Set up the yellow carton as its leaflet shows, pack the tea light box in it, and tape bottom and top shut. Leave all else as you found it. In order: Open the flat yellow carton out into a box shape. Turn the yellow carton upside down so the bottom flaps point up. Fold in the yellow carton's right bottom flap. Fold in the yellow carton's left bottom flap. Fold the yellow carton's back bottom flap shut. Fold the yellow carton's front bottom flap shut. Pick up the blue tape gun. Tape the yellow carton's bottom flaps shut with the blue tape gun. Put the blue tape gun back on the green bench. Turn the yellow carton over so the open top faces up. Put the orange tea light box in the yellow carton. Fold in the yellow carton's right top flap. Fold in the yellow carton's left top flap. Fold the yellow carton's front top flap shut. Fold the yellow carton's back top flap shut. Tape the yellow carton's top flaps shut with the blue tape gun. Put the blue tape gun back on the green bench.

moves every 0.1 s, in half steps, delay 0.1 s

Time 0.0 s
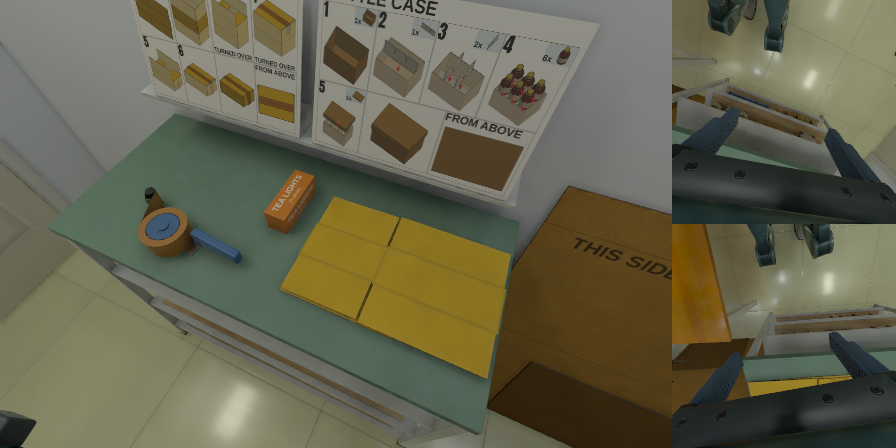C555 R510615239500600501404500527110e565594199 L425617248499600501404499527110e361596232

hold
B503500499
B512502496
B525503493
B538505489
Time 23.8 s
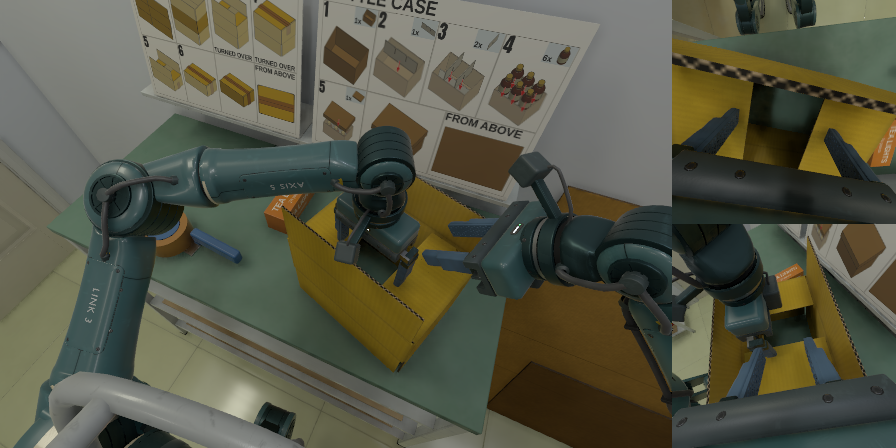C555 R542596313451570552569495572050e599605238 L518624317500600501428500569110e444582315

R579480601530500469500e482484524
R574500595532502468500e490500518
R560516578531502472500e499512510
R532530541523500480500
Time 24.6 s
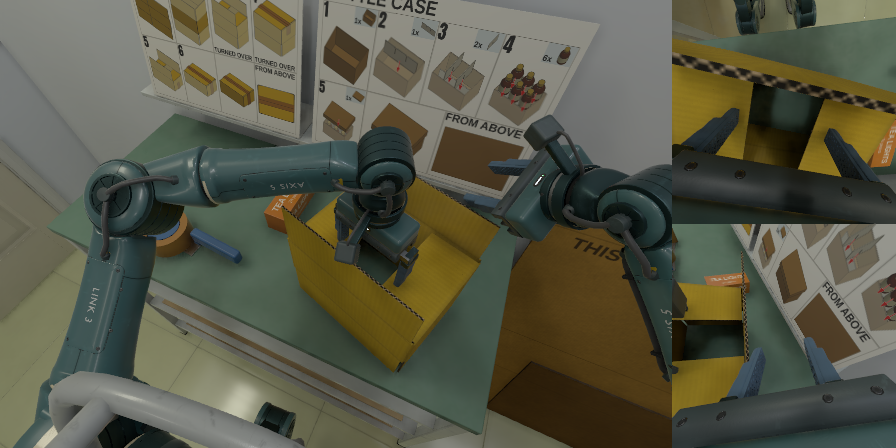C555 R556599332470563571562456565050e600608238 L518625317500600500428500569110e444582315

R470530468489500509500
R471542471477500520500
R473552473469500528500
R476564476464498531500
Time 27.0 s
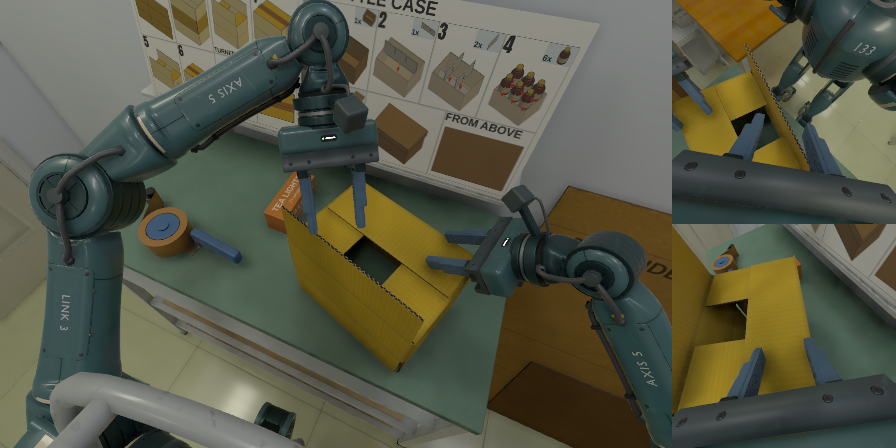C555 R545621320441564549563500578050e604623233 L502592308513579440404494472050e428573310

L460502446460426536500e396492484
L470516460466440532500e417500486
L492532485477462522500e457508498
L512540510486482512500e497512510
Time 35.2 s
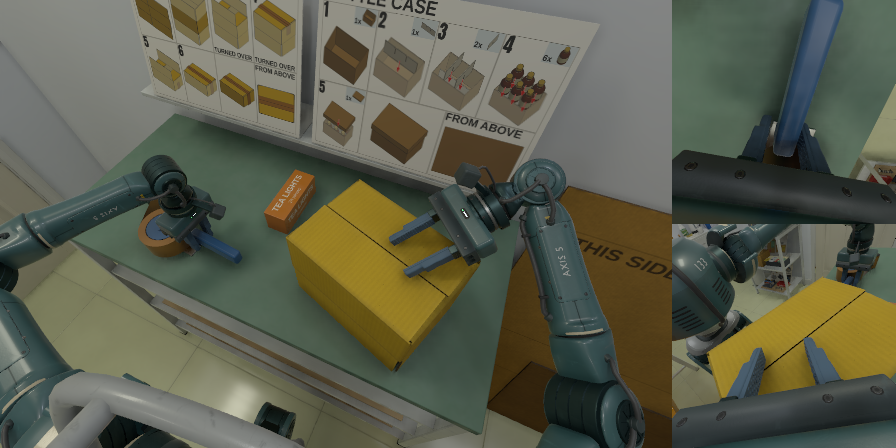C555 R528619315417550476472500596050e584625262 L426670356500600500451500413024e371612305

hold
hold
hold
L499494502497500497500
L499488502495500494500
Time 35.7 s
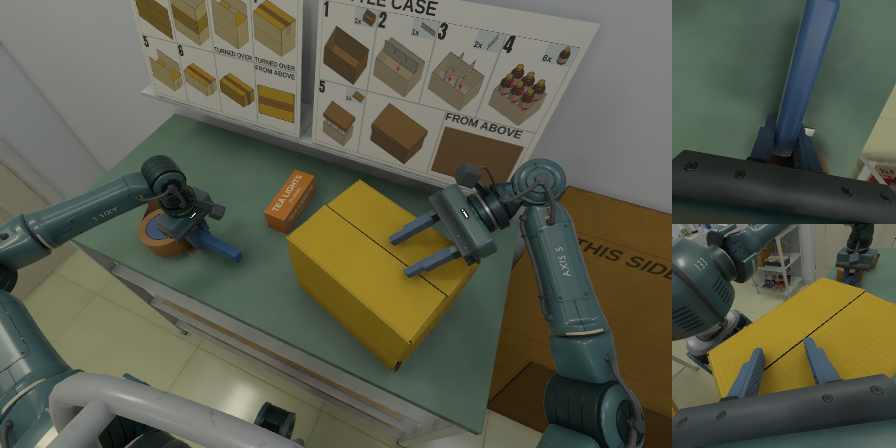C555 R528619315417550476472500596050e584625262 L426670356500600501451501413022e371612305

L499476502493500489500
L500462500489500482500
L504444501486496477500
L508430502487492473500
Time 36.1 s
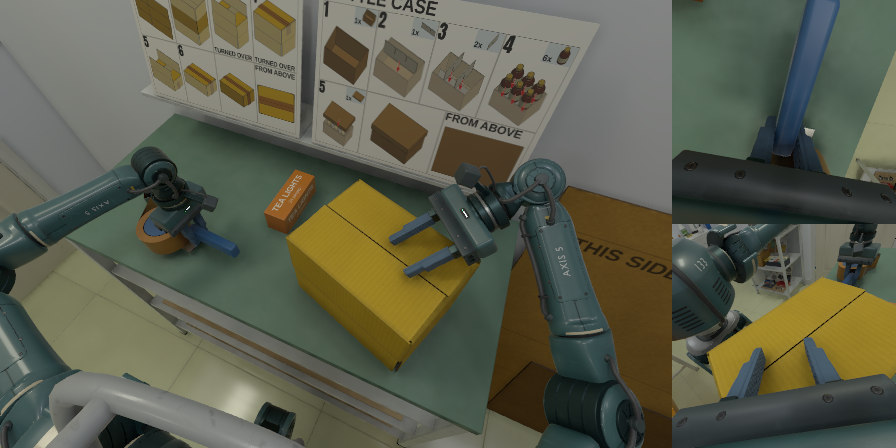C555 R528619315417550476472500596050e584625262 L426664356511599494451500413022e370612304

L520418502489486474500
L532412499489478474500
L546406499489470474500
L554402499492462472500e503478497
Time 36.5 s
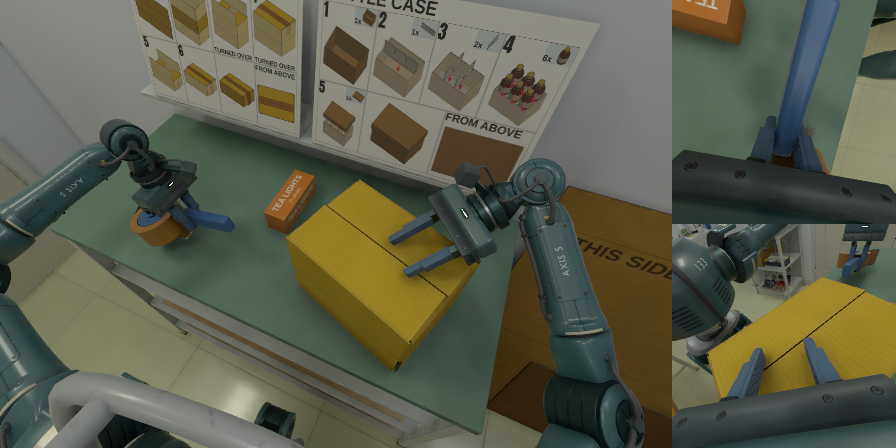C555 R528619315417550476472500596050e584625262 L430647356532594488463501407022e370610303

L562402502495454469500e498480491
L564404502497450468500e493488488
L567410507500446465500e489496486
L568416510503444461500e484504483
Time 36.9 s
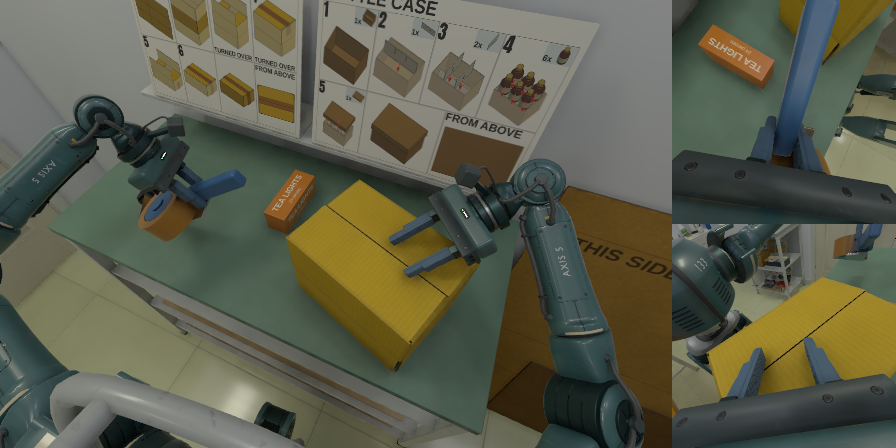C555 R528620315417550476472500596050e584625262 L443627357556583500497502400022e369607301

L565424513506442458500e481510480
L562430514508444459500e484508483
L561430514511450457500e489502486
L557426513511456457500
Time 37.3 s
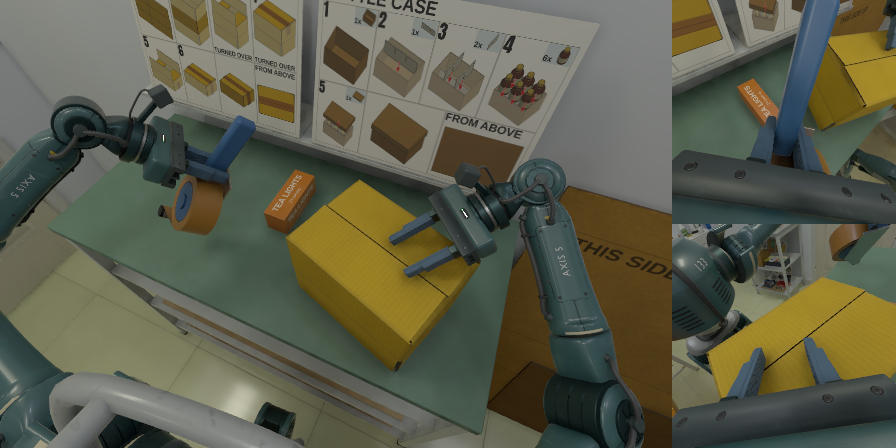C555 R528619315417550476472500596050e584625262 L457611359573562529537500407022e366609298

L549422510510462459500
L545416509510468459500
L543410511512472460500
L543408511512474460500
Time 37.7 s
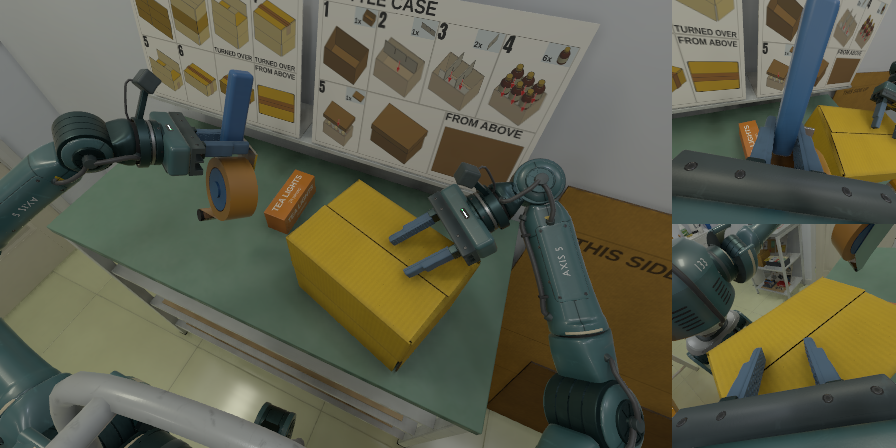C555 R528620315417550476472500596050e584625262 L467594361578535552559491419022e367606298

L544410505512474460500
L545414497511476462500e526456510
L551420482509480469500
L558428465507484477500
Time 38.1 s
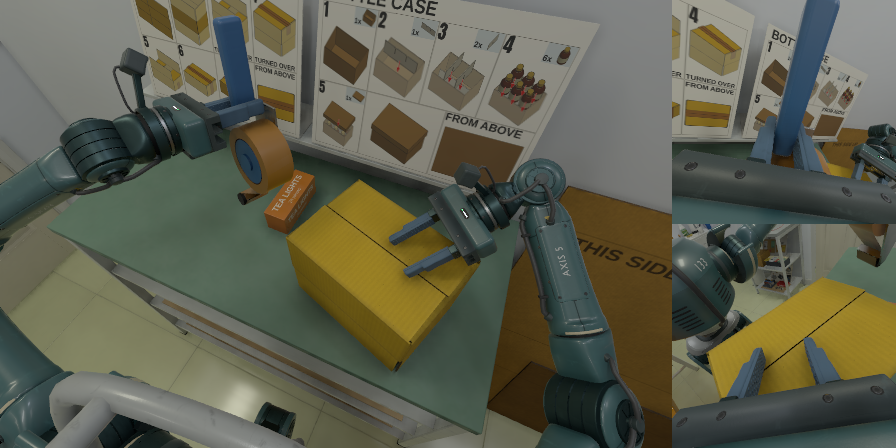C555 R528620315417550476472500596050e584625262 L477576361573509567568479429022e372598300

L568442445505490485500
L575454429503496490500
L581466418503498497500e561432506
L586474413e567426499
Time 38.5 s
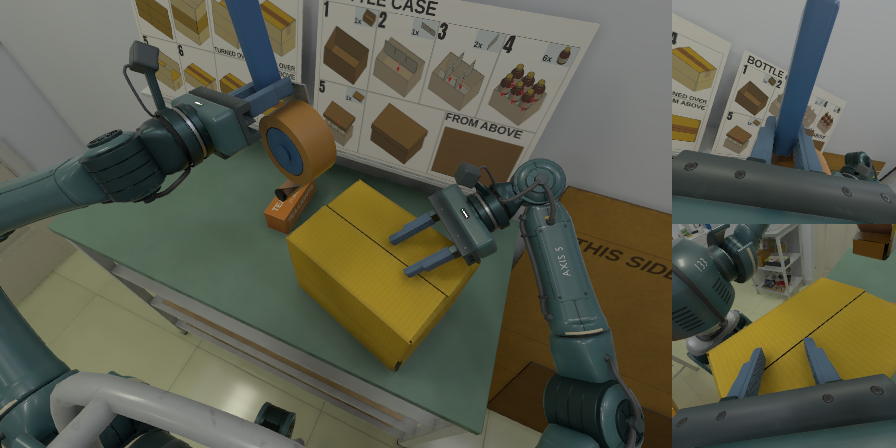C555 R528620315417550476472500596050e584625262 L491565348570501572569475433022e383585303

L587484411502500501500e575428495
L589490410503500503500e584430492
L589492410503500503500e591432483
L591494410503502503500e597436477
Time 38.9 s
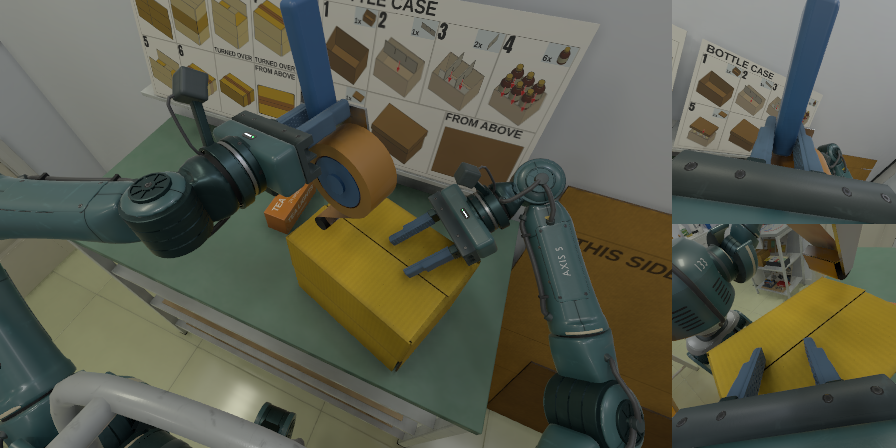C555 R528620315417550476472500596050e584625262 L510562329569500572570478432022e401570301

L591496410505502504500e601442469
L592496415505500504500e605448462
L595500418505500506500e609458457
L596506422505500506500e609468455
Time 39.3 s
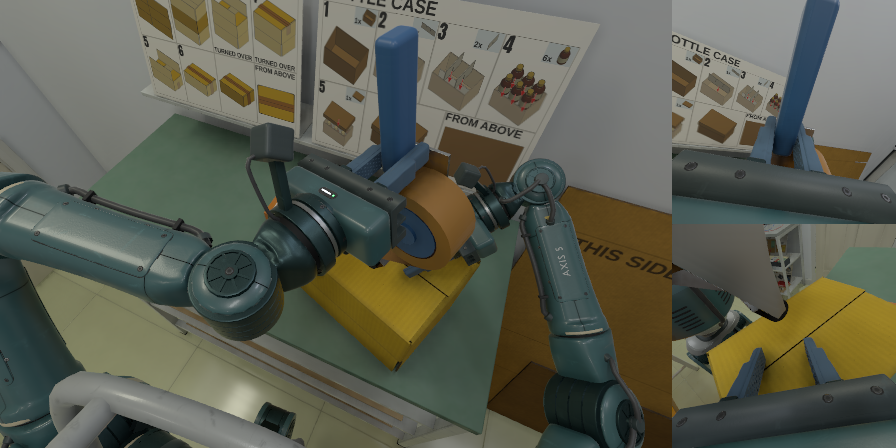C555 R528620315417550476472500596050e584625262 L529562310569500572571482432022e423559293

L593520432505502504500e604480458
L587534445505502504500e599490463
L573552463505500504500
L559566478503500503500
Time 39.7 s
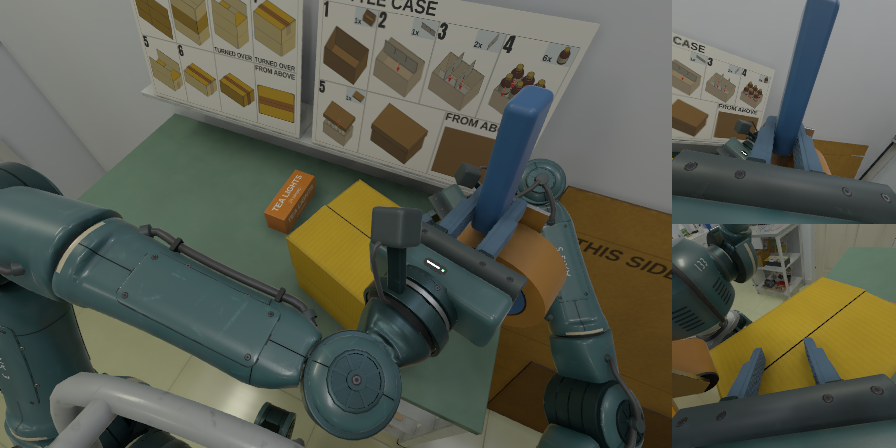C555 R528620315417550476472500596050e584625262 L548567297570500572571488431022e444556285

R499510502 L539570495
R499514502 L522568504501502502500
R498516501 L507558512e521512506
R498518501 L499542516502500501500
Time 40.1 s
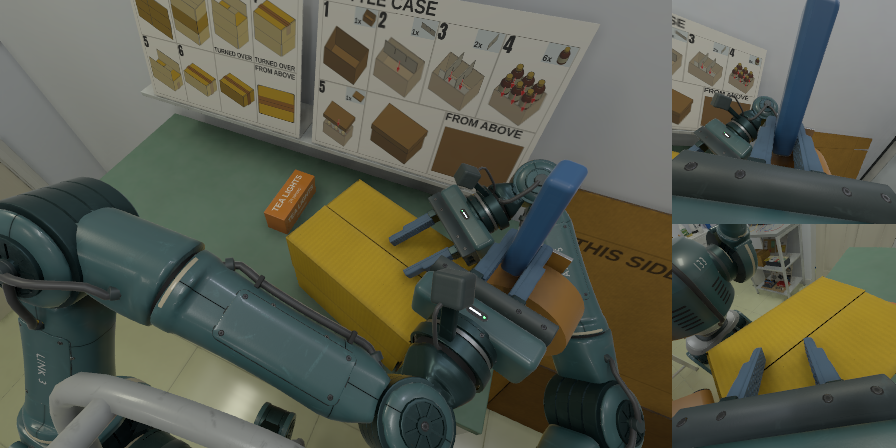C555 R528620315417550476472500596050e584626262 L556582296570500572571490430022e452560286

R498516501 L494524515
R499516502 L492514514
R499516502 L490504514
R499516502499502498500 L492500512503498505500
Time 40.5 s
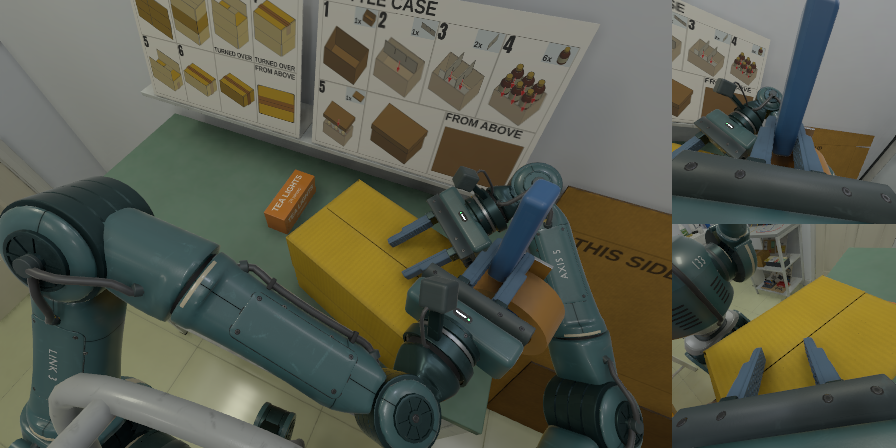C555 R528621315416549476472499596050e585627261 L555587298570500571571488430022e452561288

hold
hold
hold
L494498507
L492496506
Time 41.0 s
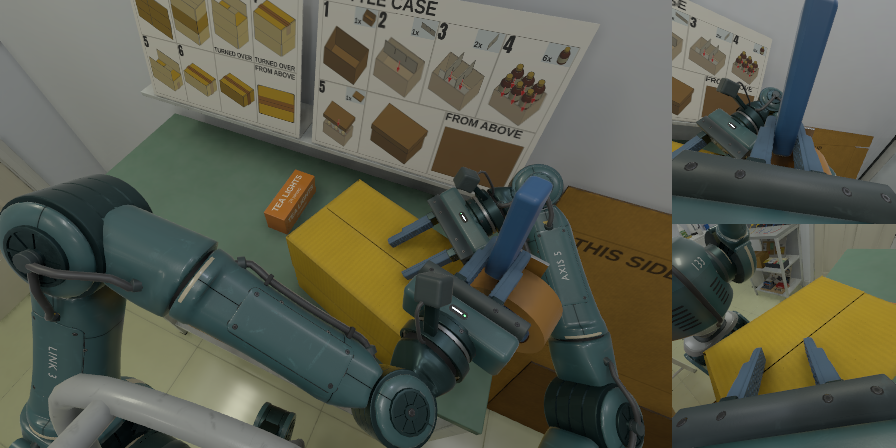C555 R528621315416549477473499596050e585627261 L555587298570500571571488430022e452561289

L491486508
L491476508
L491460508
L491452510
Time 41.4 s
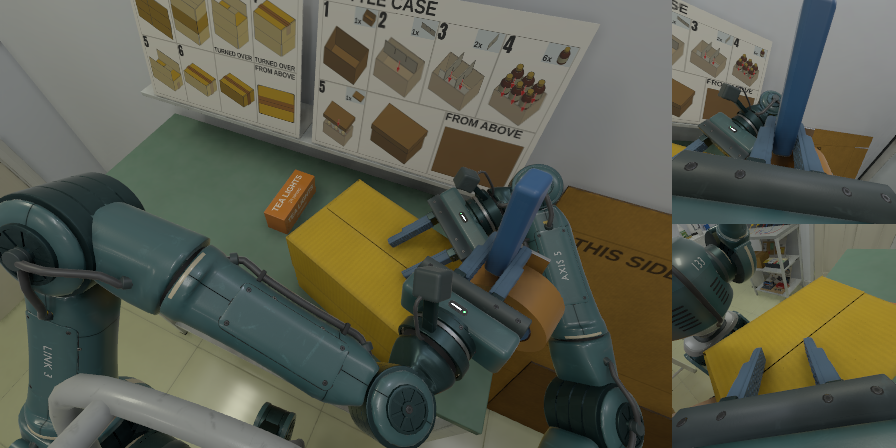C555 R528621315416549477473499596050e585627261 L554583298570501571571487430022e450560289

L490448514503498503500e474488490
L486452519502498501500
L484458520501498498500
L482468518495500494500
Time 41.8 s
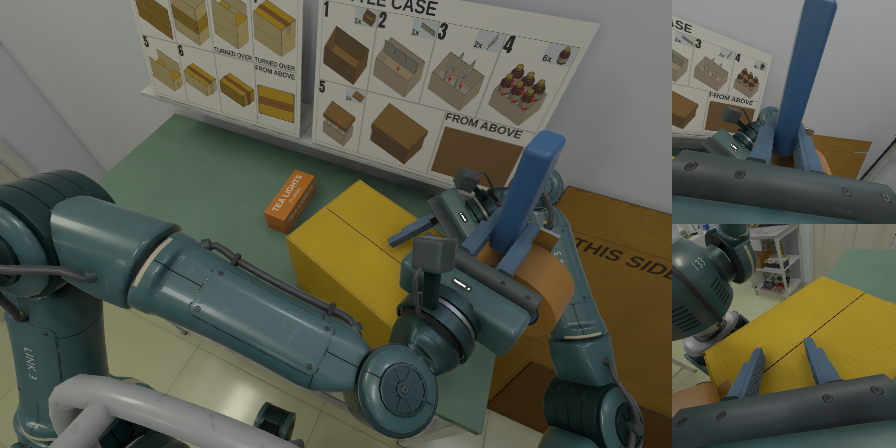C555 R528621315416549477473499596050e585627261 L551573301570500572571487431022e445558288

L483480516494500492500
L485494516494500492500
R501516502 L487510517495500494500
L487520517497498497500
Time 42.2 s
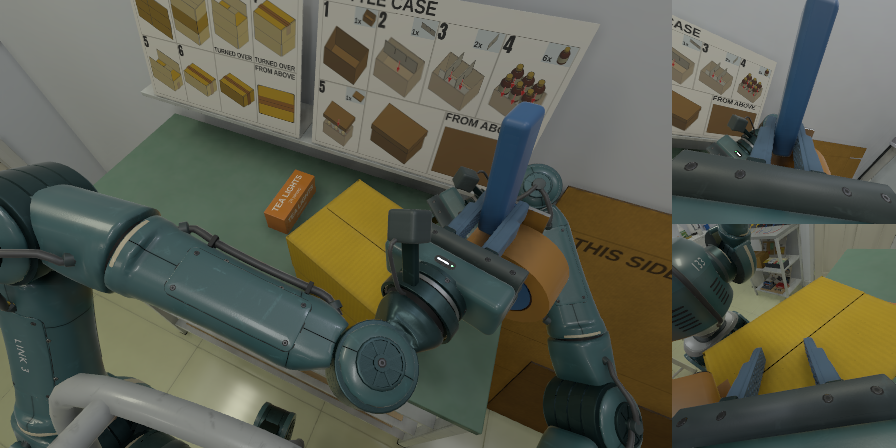C555 R527621315416549477473499596050e585627261 L548571303570500571569479431022e441559292

L492524514
L494520513
R502516501499500496500 L497514512
hold
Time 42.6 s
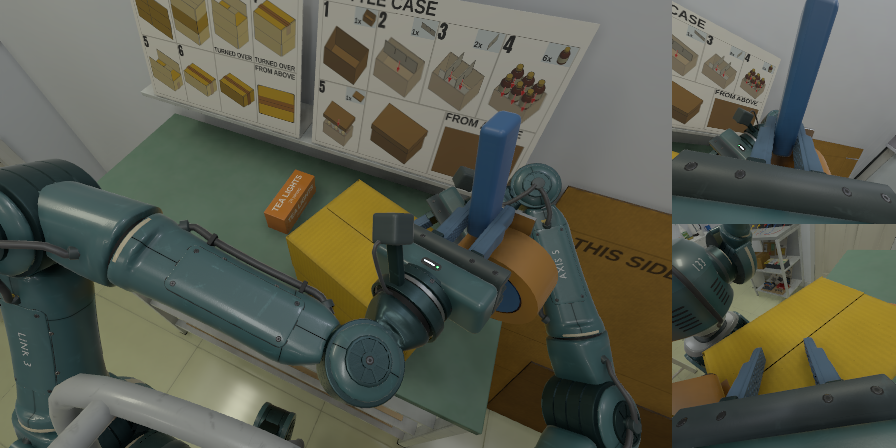C555 R527621315416548476472499596050e584627262 L547575304570500571569477431022e440560293

hold
hold
L500496508e498494491
L500486508e495492490
L500468508e493490489
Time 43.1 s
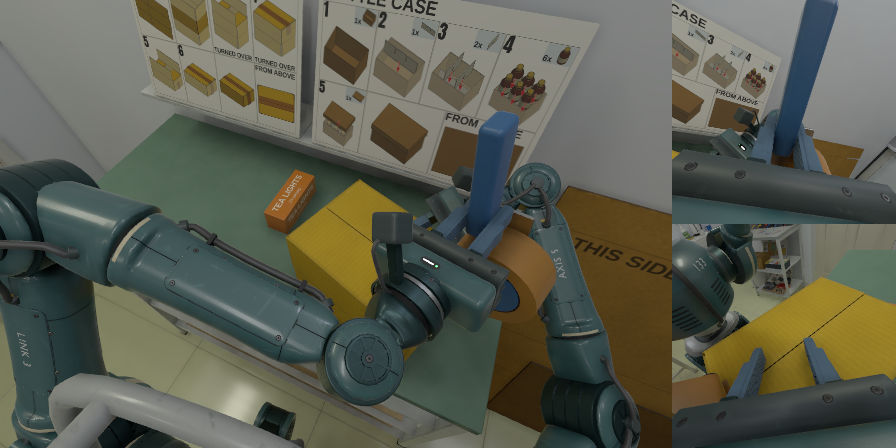C555 R527621316416549476472499596050e584627262 L547574305570502571569477432022e440560293

L498456508e491492489
L498464508e492494491
L500482506
L500498506
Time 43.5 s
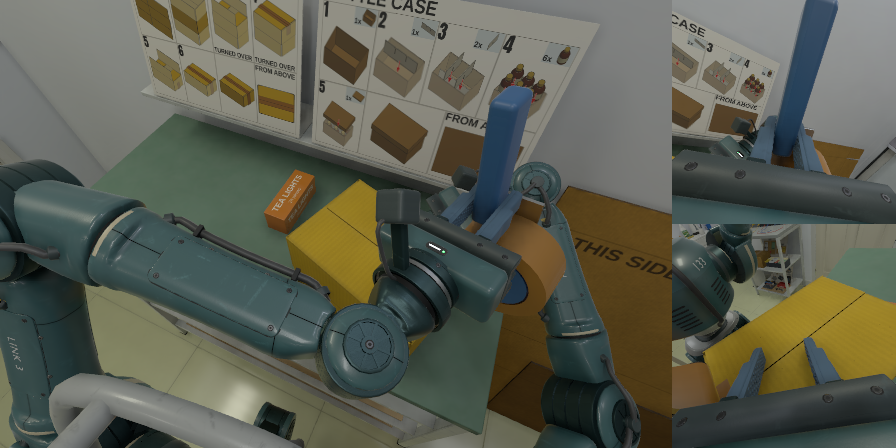C555 R528621315416549476472499596050e584627262 L547569305570502571570478432022e438559291

L498512506
L500520506
L502522509
L502516509
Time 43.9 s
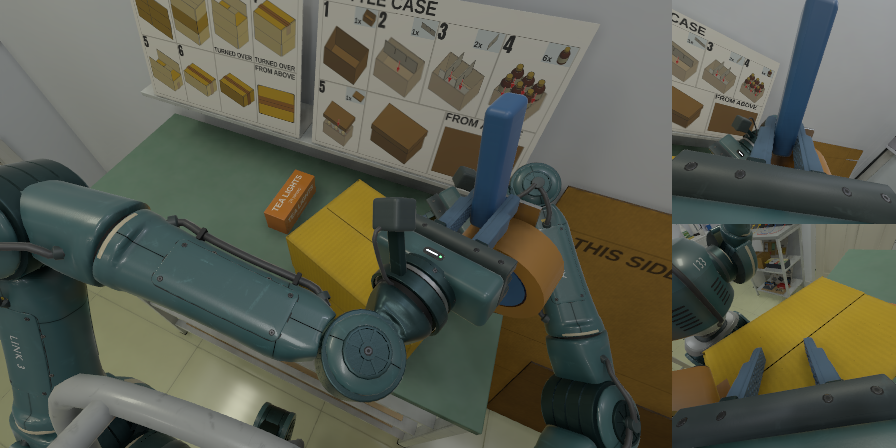C555 R528621316416548476472499596050e584627262 L547571304570501571569477432022e439559292

hold
hold
hold
L500506508
L500508508
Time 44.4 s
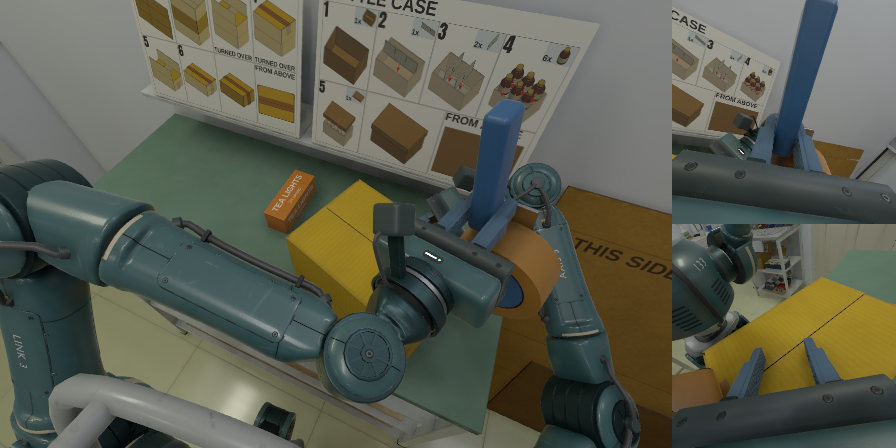C555 R528621316416548476472499596050e584627262 L547572305570500571569478432022e439559292

L500510508
L500510508
hold
hold
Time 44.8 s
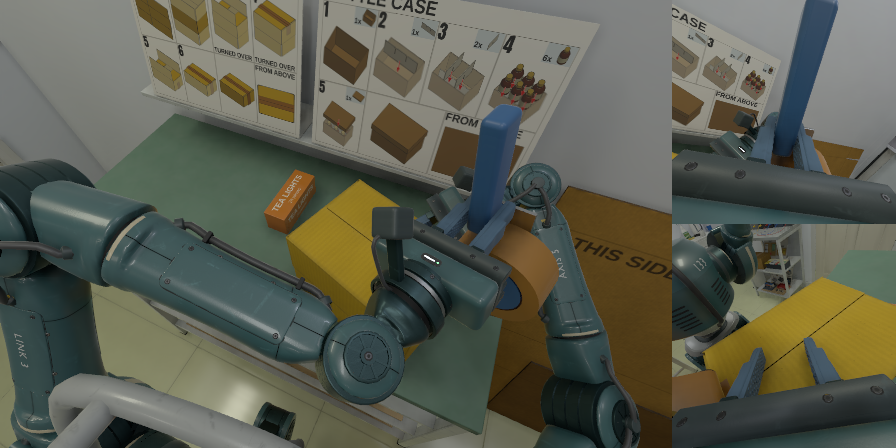C555 R527621316416548476472499596050e584627262 L547573304570501571569477432022e440560293

hold
L500508508
L500510508
L500512508
L502510509
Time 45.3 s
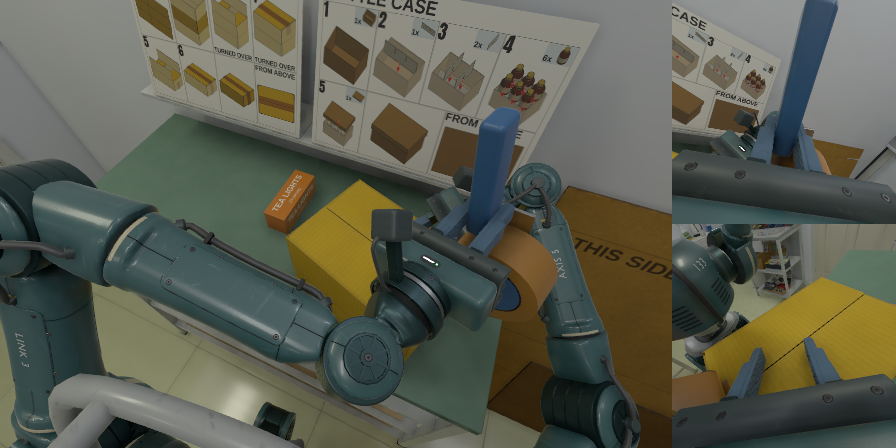C555 R527621316416548476472499596050e584627262 L547574304570500571569477432022e440560293

hold
hold
hold
L500508508
L500510508
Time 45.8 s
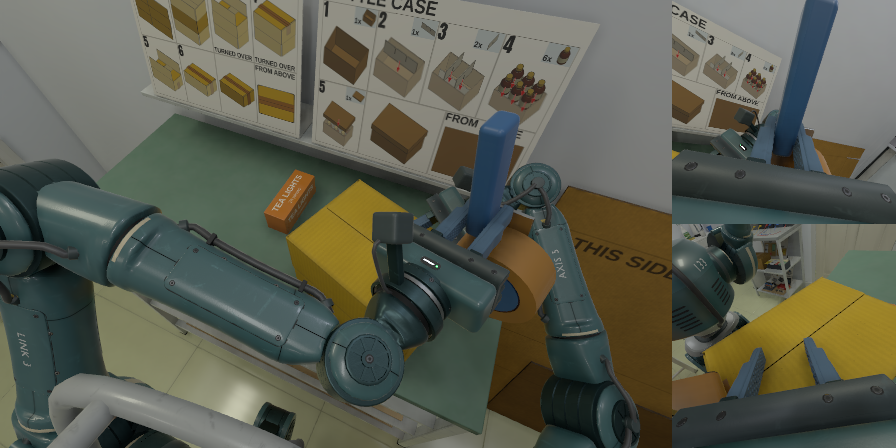C555 R527621316416548476472499596050e584627262 L547575304570501571569478432022e440560293

L499512510
L501514511
hold
L502514509
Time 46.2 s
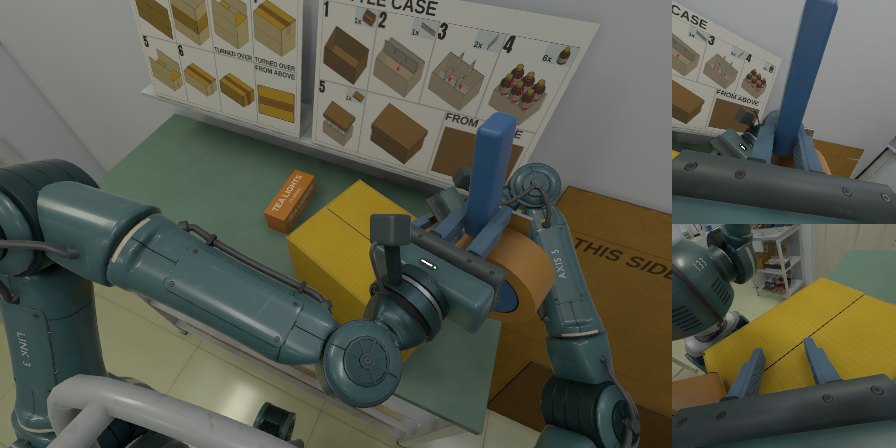C555 R527621315416548476472499596050e584627262 L546575304570500571569477432022e440560293

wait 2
R505510506499506496500 L500514513
R508504515499510496500 L495514515501498502500e496498499
R519492528499520496500 L486514525500498500500
R528480540499528496500 L473514534496498499500
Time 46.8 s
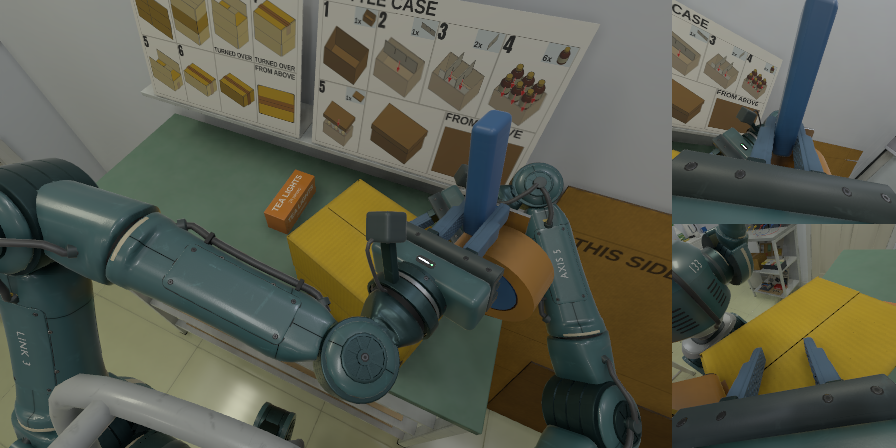C555 R529621318415549481478500598050e585626261 L545575307570499572569475432022e438560294

R541480545501536498500 L460516542490498493500
R550488548501540498500 L449520554484500485500e442522539
R548500541501536498500 L442522560480500482500
R536510532500526500500 L440524561480500484500
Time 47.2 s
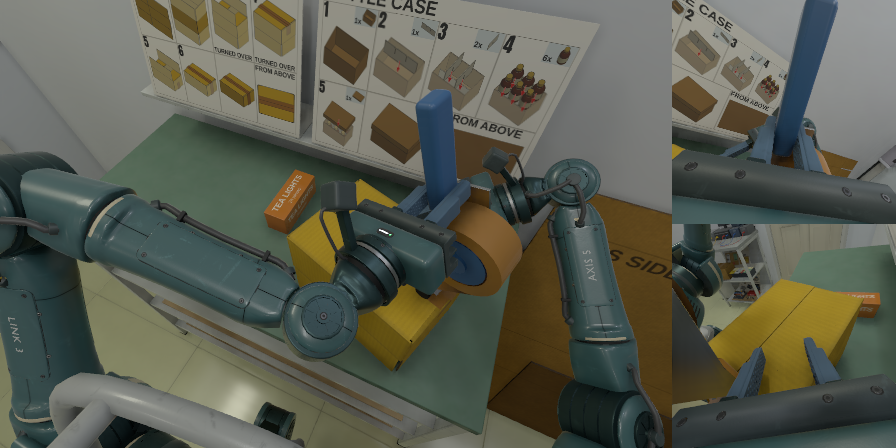C555 R538617327414550504504500600050e588623258 L535576317570499572565460436022e427565302

R520520516500514500500 L438526561482500484500
R508524507500506500500 L441528560482500484500e430542533
R499522502 L441528558483500487500e430542525
R500518500 L441526558486500490500e432544519
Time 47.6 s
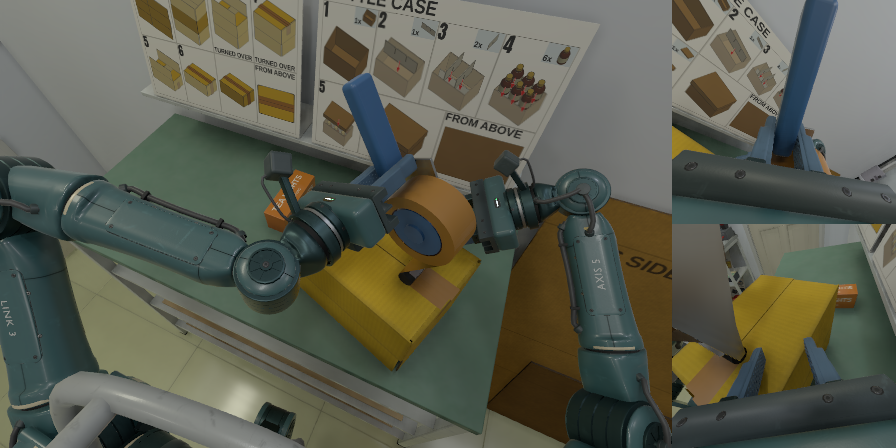C555 R541621329414550510511500599050e590626256 L523579329570499572558442443022e412574309

L441526560488500492500e430548517
R501518502 L442526560490500493500e432550511
L442526560492500493500e432548503
L442524560493500496500
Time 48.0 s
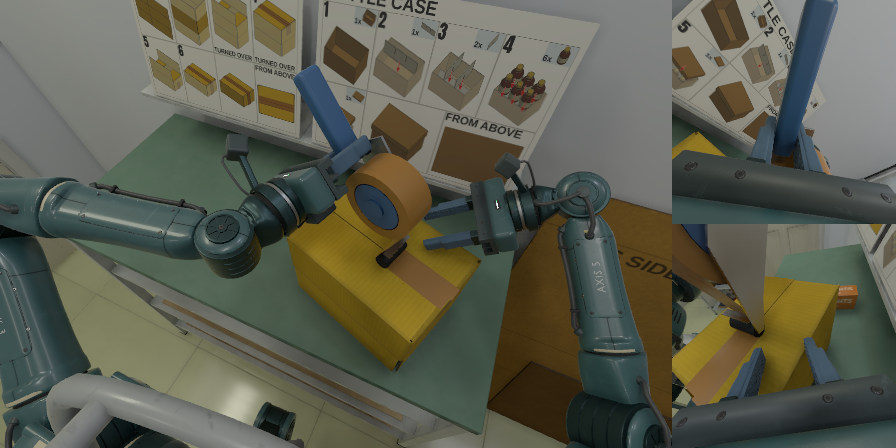C555 R541621329413549510511500599050e590626256 L510582340570499572551431449022e397584312

L442524560494500498500
L442522560494500498500
L442522560494500498500e446542486
L442522562496498499500e449536483
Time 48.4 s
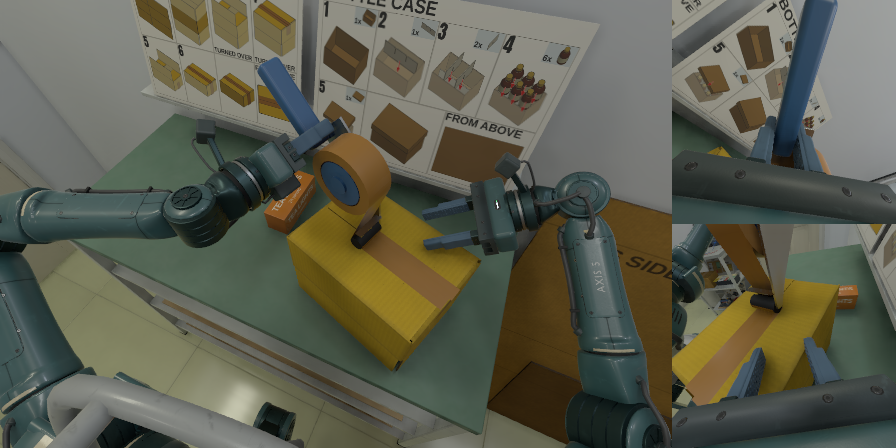C555 R541621329413549509511500599050e590626256 L497584352570499571547425453022e385594310

L442522560496498499500e455536482
L444522561496500501500e460536482
L447520557496500501500e464530481
L451518554498500501500e470526483
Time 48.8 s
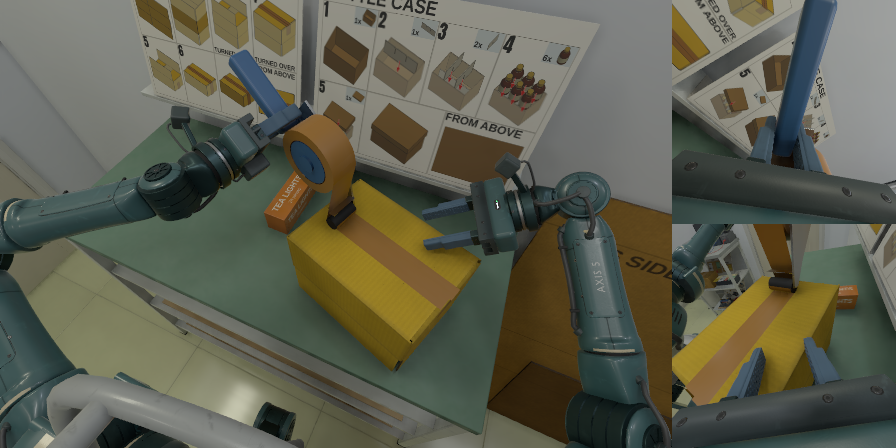C555 R541621329413549509511500599050e590626256 L485586364570499572543420458022e376601306

L454516549499500502500e475520484
L460516542499500502500
L471520533499500502500
L484518520497500497500
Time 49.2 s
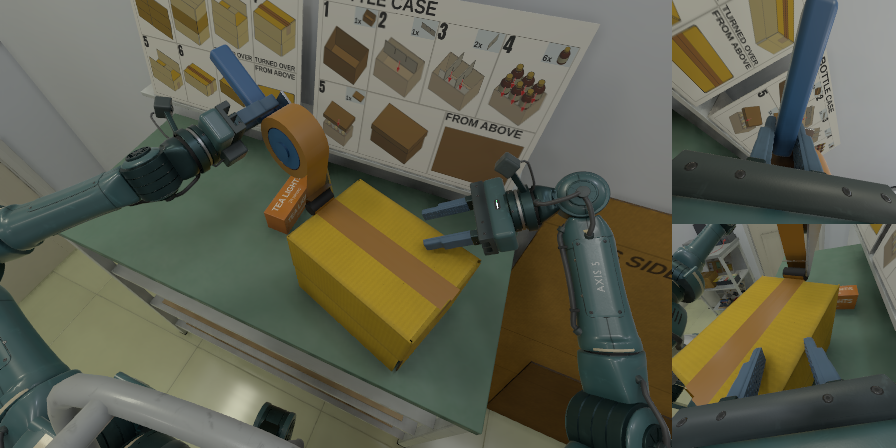C555 R541621329413549509511500599050e590626256 L477590373570500572543420458022e372605304

L494518507493498494500
L506520495493500494500
L514522489495500494500
L516522488497500495500
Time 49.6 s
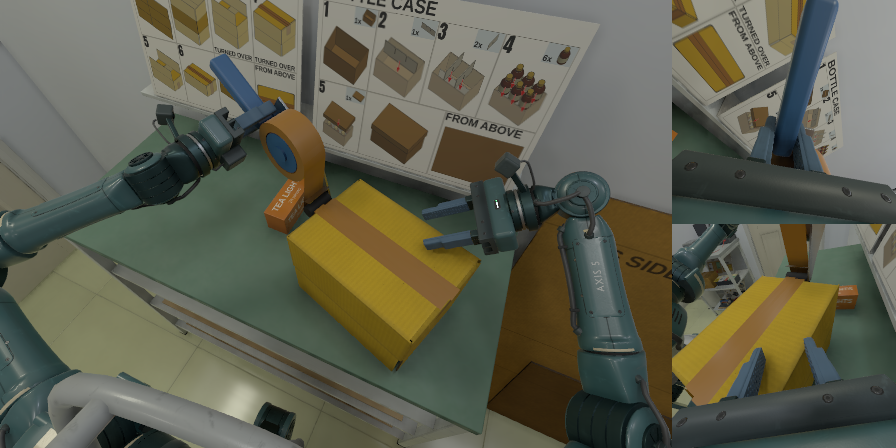C555 R541621329413549509511500599050e590626256 L477594373569500572541417461022e371608304

L514528488
L514530489
L517520486501502502500
L522504482506502508500
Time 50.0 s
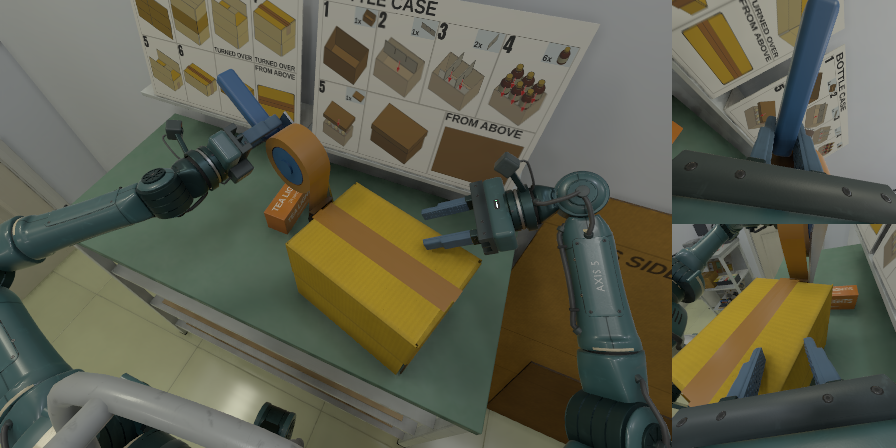C555 R541621329413549509511500599050e590626256 L479599371569500572542419459022e372610305

L528484475514502515500e513476506
L534470470519502520500
L534464468520502523500
L531466472519502520500
